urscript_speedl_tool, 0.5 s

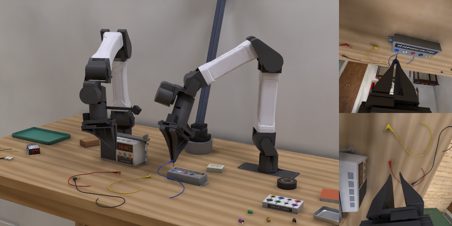R -180 544 1740, 6 98 -19, -15 -18 -97, 21. L 15 570 1702, -31 82 -49, 84 0 -54, 7. Camera 1438, 0 24 97, 100 0 0

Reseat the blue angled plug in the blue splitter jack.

speedl(in_tool([0.000, 0.000, 0.000, 0.00, 0.00, 0.00]), a=5) # right
rq_move(185) # right
speedl(in_tool([0.012, -0.001, 0.015, -0.01, 0.00, -0.02]), a=5) # left
rq_move(255) # left
